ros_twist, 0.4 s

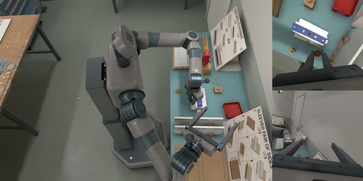R 446 -365 1416, 73 67 -12, 68 -71 18, 128. L 443 -39 954, 1 0 -100, 43 -90 1, 29. Base. Camera 172 -716 2300, -6 52 -85, 99 -8 -12

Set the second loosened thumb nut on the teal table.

right_twist: {linear: {x: 0.000, y: 0.000, z: 0.000}, angular: {x: 0.00, y: 0.00, z: 0.00}}
right_gripper: {position: 0.128}
left_twist: {linear: {x: -0.139, y: 0.027, z: -0.057}, angular: {x: 0.00, y: 0.00, z: -1.87}}
left_gripper: {position: 0.001}
cmd_vel: {linear: {x: 0.000, y: 0.000}, angular: {z: 0.000}}
